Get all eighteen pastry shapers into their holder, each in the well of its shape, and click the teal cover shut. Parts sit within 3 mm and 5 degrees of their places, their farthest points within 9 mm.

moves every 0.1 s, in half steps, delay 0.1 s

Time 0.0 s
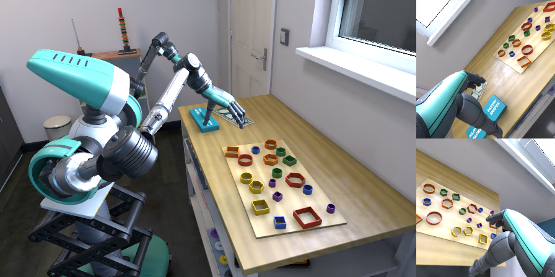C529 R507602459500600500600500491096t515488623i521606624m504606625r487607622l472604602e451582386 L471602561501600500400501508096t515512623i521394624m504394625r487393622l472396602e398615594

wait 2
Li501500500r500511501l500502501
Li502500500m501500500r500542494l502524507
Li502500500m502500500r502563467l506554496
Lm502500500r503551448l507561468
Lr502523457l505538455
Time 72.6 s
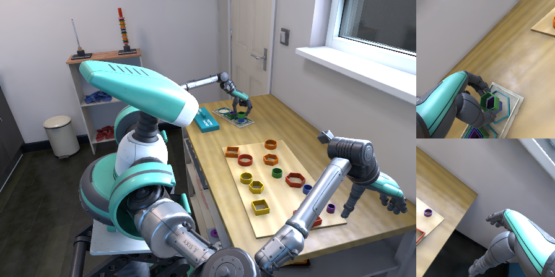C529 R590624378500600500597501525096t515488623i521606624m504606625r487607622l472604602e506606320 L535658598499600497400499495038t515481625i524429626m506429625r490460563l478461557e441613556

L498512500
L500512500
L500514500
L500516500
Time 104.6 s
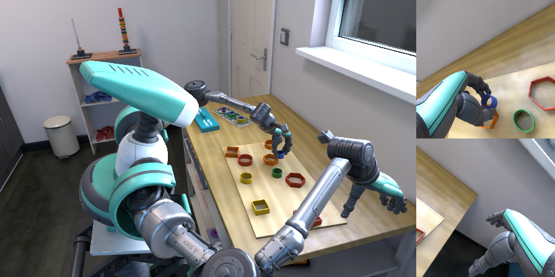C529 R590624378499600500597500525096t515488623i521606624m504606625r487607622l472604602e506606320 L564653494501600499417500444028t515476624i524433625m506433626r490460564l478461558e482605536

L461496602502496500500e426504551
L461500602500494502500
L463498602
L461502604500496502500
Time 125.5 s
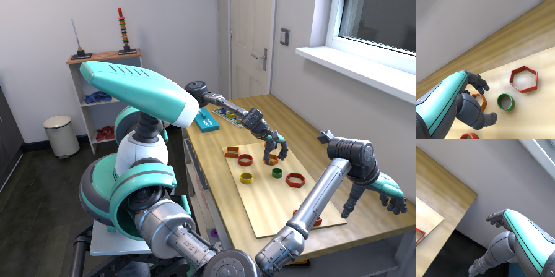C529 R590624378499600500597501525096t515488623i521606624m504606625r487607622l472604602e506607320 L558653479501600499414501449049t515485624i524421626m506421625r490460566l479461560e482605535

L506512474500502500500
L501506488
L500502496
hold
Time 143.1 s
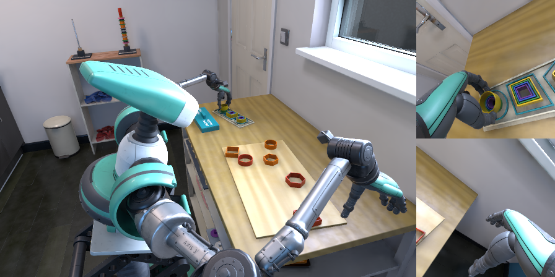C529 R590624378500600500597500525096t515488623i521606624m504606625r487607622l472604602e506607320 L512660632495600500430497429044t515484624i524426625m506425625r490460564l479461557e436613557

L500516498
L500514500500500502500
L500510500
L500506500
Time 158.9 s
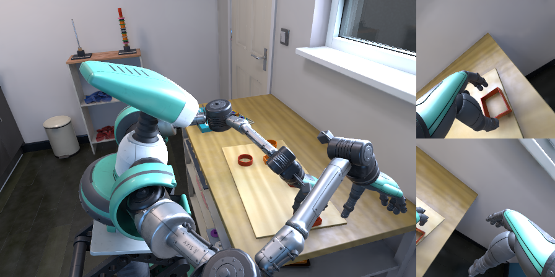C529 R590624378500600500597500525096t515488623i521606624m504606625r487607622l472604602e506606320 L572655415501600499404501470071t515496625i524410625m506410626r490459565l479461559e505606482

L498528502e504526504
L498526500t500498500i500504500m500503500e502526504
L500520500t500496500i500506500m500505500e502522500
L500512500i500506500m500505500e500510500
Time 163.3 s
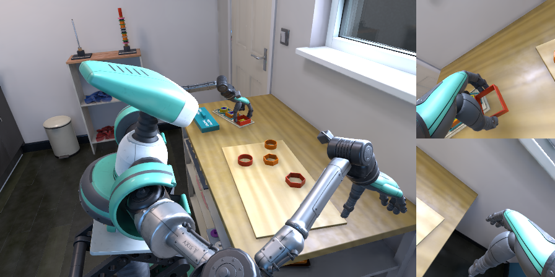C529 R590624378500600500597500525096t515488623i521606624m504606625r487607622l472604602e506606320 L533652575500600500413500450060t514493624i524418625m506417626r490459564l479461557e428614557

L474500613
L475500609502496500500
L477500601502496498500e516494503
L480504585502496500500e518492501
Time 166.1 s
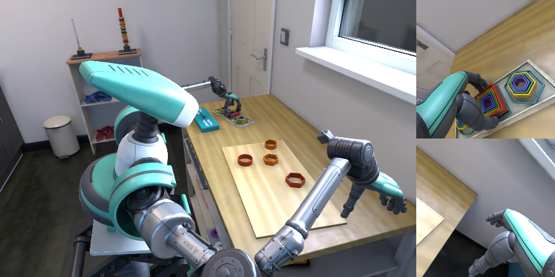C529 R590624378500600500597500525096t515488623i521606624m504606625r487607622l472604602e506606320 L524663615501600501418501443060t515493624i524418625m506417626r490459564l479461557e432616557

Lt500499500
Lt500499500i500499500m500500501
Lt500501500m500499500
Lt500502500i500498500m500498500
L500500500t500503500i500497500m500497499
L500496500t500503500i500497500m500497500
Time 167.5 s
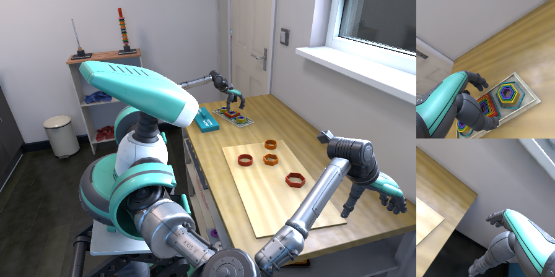C529 R590624378500600500597500525096t515488623i521606624m504606625r487607622l472604602e506606320 L527653603501600501415501447067t515494624i524412625m506411625r490459565l479461559e430614557

L527500396500512502500t500499500i500501500m500502500r500500501l500500501
L527500396498512502500
L529500396498512500500
L529500396498512500500
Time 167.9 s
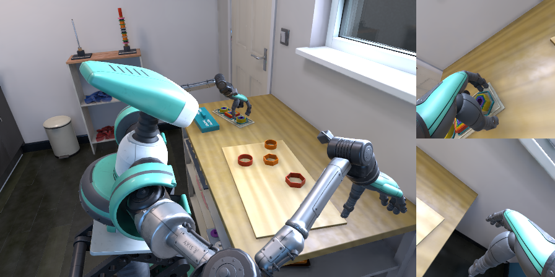C529 R590624378500600500597501525096t515488623i521606624m504606625r487607622l472604602e506606320 L534653581501600501411501455064t515493624i524414625m506413625r490460566l479461559e429615557

L529500396498512500500e518490503
L529500398500514500500e524490500
L529498398500514500500
L527500398498512502500
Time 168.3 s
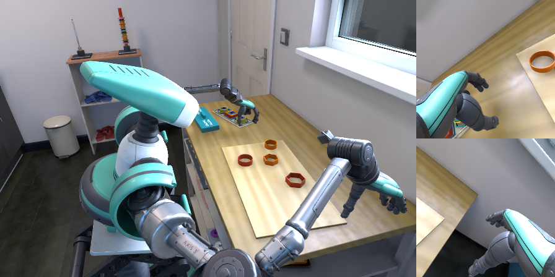C529 R590624378500600500597500525096t515488623i521606624m504606625r487607622l472604602e506607320 L540653559501600501407501463064t515493624i524414625m506414625r490460566l479461560e432613557

L527500398498512500500
L529500398498512500500
L529500398500512500500
L527498398500512500500e553490491
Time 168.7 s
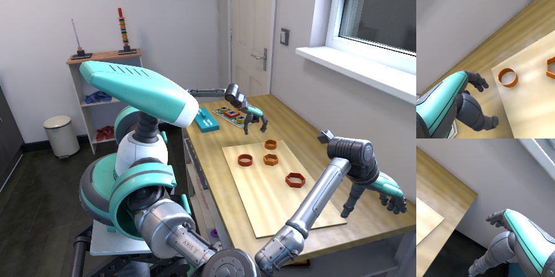C529 R590624378500600500597500525096t515488623i521606624m504606625r487607622l472604602e506606320 L546653537501600500404501471064t515493624i524414625m506414625r490460566l479461560e440613556

L527498398500512500500e557488488
L529498400498512500500e561490484
L527502402498512500500
L526502408500510500500
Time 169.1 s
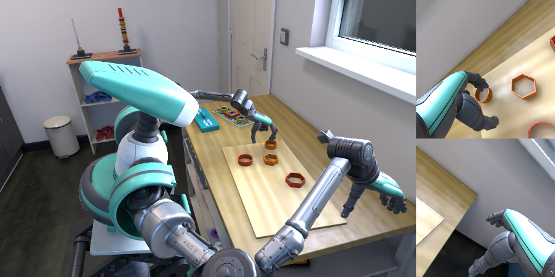C529 R590624378500600500597500525096t515488623i521606624m504606625r487607622l472604602e506606320 L553653516501600500402501480064t515493624i524414625m506414625r490460566l479461560e453611554

L521504421500510500500
L518508437498508500500
L511512457498506500500
L508512474
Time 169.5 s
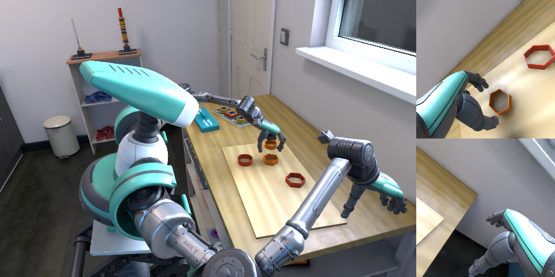C529 R590624378500600500597500525096t515488623i521606624m504606625r487607622l472604602e506606320 L557654500500600499401500486064t515493624i524414625m506414625r490460566l479461560e464611549

L503510488
hold
hold
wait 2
L498510500
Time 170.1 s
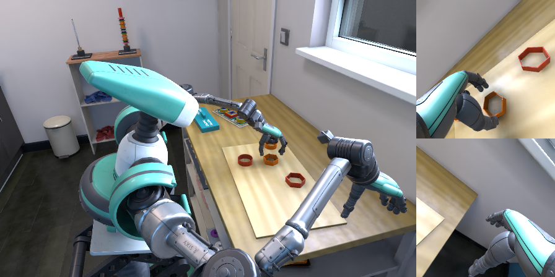C529 R590624378500600500597500525096t515488623i521606624m504606625r487607622l472604602e506606320 L558656498500600499401500487064t515493624i524414625m506414625r490460566l479461560e466612548

L498520500502502500500e498500502
L498526500
L498524500t500497500i500503500m500503500
L498520500t500495500i500505500m500505500
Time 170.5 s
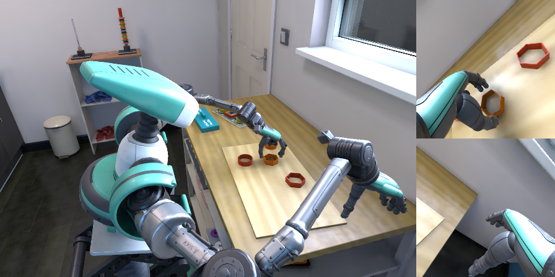C529 R590624378499600500597501525096t515488623i521606624m504606625r487607622l472604602e506607320 L558659498500600500401500488064t515493624i524414625m506414625r490460566l479461560e466612548

L500512502t500495500i500505500m500505500
L500504502500500498500t500495500i500505500m500505500
Lt500496500i500505500m500505500
Lt500501500i500505500m500505500
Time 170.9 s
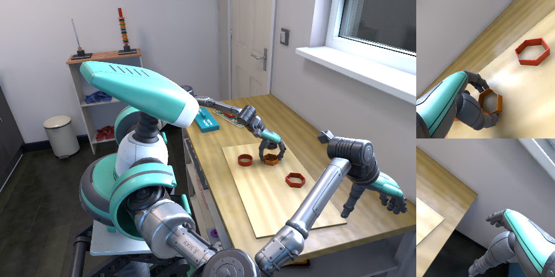C529 R590624378500600500597500525096t515488623i521606624m504606625r487607622l472604602e506607320 L558662498501600500401501488054t515488624i524419625m506419625r490460566l479461560e466614548

Lt500498500i500501500m500501500
Li500499500m500499500r500500499l500500499
L500498498r500500498l500500498
L500488500
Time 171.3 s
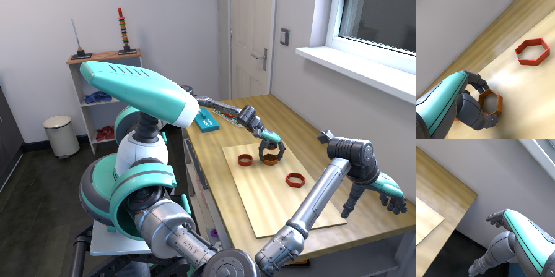C529 R590624378500600500597500525096t515488623i521606624m504606625r487607622l472604602e506607320 L558662498501600500401501488053t515488624i524421625m506421625r490460566l479461559e466614548

L500474502t500497500i500501500m500501500r500500498
L497460512
L494452526
L488460553t500498500
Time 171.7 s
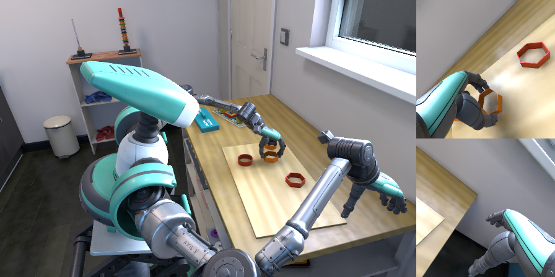C529 R590624378499600500597501525096t515488623i521606624m504606625r487607622l472604602e506607320 L558658499501600500401501488053t515487624i524420625m506420626r490460564l479461558e465612549

L483474579500502500500e446492522
L477486599
L477494605500502502500
L477498607
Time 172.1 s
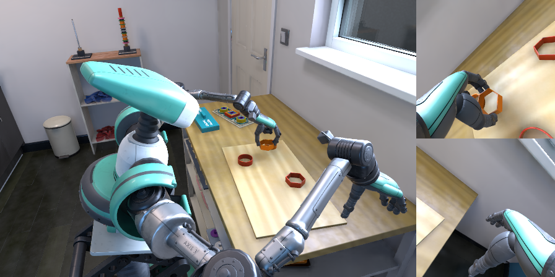C529 R590624378499600500597501525096t515488623i521606624m504606625r487607622l472604602e506607320 L554652514501600500401501489053t515487624i524420625m506420626r490460563l479461558e455611553

L477500607500502500500
L477500607
L477500607500502500500
L477498607e464498504
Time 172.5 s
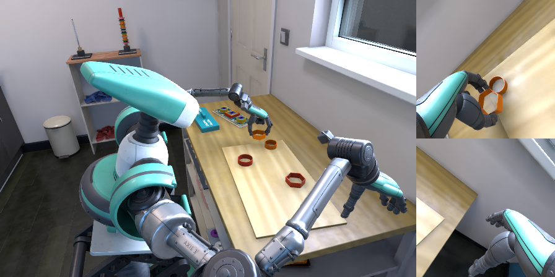C529 R590624378500600500597500525096t515488623i521606624m504606625r487607622l472604602e506607320 L549652537501600500400501490053t515487624i524420625m506420626r490460563l479461558e443613556

L477500609500502500500
L477498609
L477502607502502500500
L479498607
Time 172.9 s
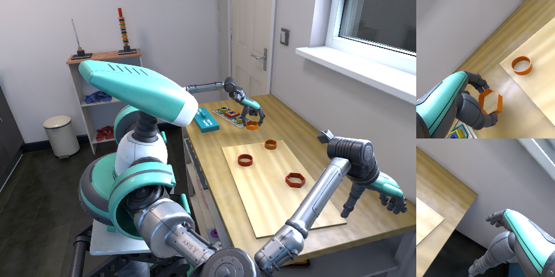C529 R590624378500600500597500525096t515488623i521606624m504606625r487607622l472604602e506606320 L544652559500600500400500492053t515487624i524420625m506420626r490460563l479461558e436613556

L479500607
L477498603500502500500
L478500597
L482504583
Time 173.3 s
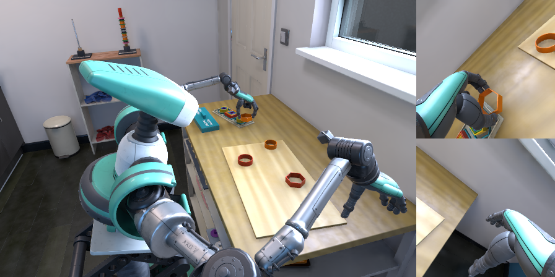C529 R590624378500600500597500525096t515488623i521606624m504606625r487607622l472604602e506606320 L539652582500600500400500493053t515487624i524420625m506420626r490460563l479461558e436614557

L488510565
L491514546502502500500e512496499
L494514528
L497508514
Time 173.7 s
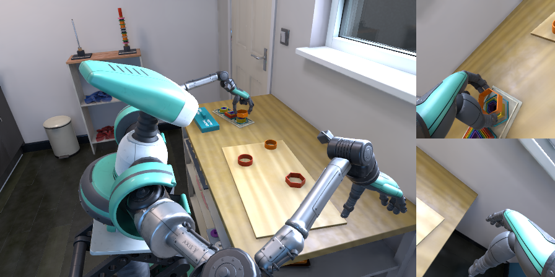C529 R590624378500600500597500525096t515488623i521606624m504606625r487607622l472604602e506606320 L536654596500600500400500494053t515487624i524420625m506420626r490460563l479461558e440614556

hold
hold
hold
L498502498
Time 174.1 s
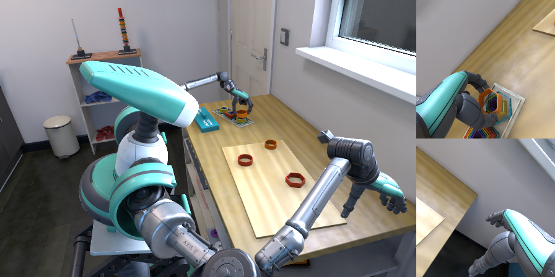C529 R590624378500600500597500525096t515488623i521606624m504606625r487607622l472604602e506606320 L535655598500600501400500494053t515487624i524420625m506420626r490460563l479461558e440614556

L498504498
L496504500502498498500
L496504500
L496506500
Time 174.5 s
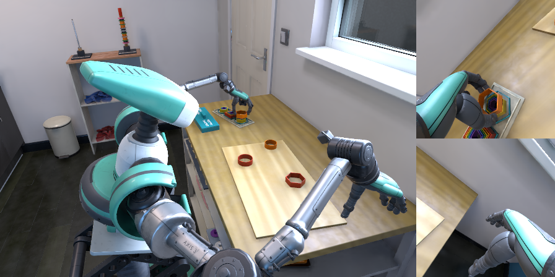C529 R590624378499600500597501525096t515488623i521606624m504606625r487607622l472604602e506606320 L535656598501600502400501493053t515487624i524420625m506420626r490460563l479461558e439614556

L498508498
L500510498
L500512500
L500514500
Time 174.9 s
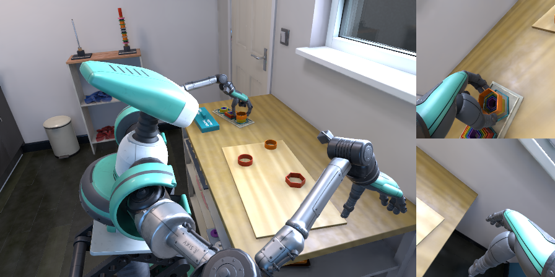C529 R590624378500600500597500525096t515488623i521606624m504606625r487607622l472604602e506606320 L535658598501600502400501493053t515487624i524420625m506420626r490460563l479461558e438615556

L500516502
L500516500
L500516500
L500512500
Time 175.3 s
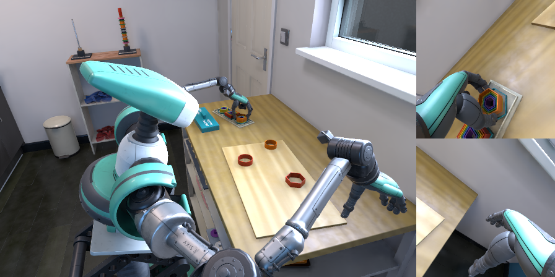C529 R590624378500600500597500525096t515488623i521606624m504606625r487607622l472604602e506606320 L535661598501600502400501493053t515487624i524420625m506420626r490460563l479461558e438616556

L500510500
L500506500
L500504500
L500502500
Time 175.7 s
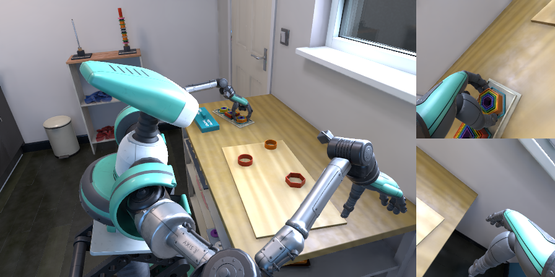C529 R590624378500600500597500525096t515488623i521606624m504606625r487607622l472604602e506606320 L535664598501600502400501493053t515487624i524420625m506420626r490460563l479461558e438616556

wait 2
Lt501499500
L500498500t501500500i500501500m500501500
Lt500501500i500499500m500499500
Lt500502500i500498500m500498500
Lt500503500i500497500m500497500
L498496500t500503500i500496500m500496500
L498488500t500503500i500496500m500496500r500500501l500500501
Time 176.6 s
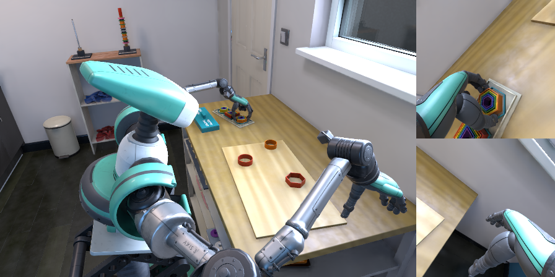C529 R590624378500600500597500525096t515488623i521606624m504606625r487607622l472604602e506607320 L535664598501600502400501493058t515490624i524417625m506417626r490460563l479461558e438616556

L500476498r500500502
L503460488t500505500i500495500m500494500l500500502
L508450472500498500500
L516458443500496500500m500497500r500500501
